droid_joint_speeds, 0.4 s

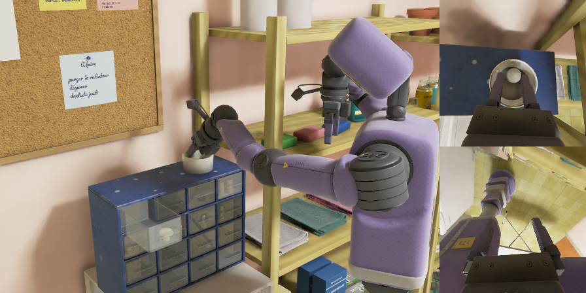R joints 105 70 -57 138 -49 115 -101, 184 -197 421, 0 0 -100, 0 -100 0, 68. L joints 77 -17 -40 43 27 -65 12, 533 -126 355, 63 -37 -68, -51 -86 -1, 30. Torso joints 551. Camera -44 994 779, 39 -87 -31, -91 -41 -1

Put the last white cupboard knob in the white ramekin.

[0.00, 0.00, 0.00, 0.00, 0.00, 0.00, -0.01, 0.00, -0.07, 0.49, 0.21, 0.65, 0.30, -0.79, -0.16, 0.53, 0.000]
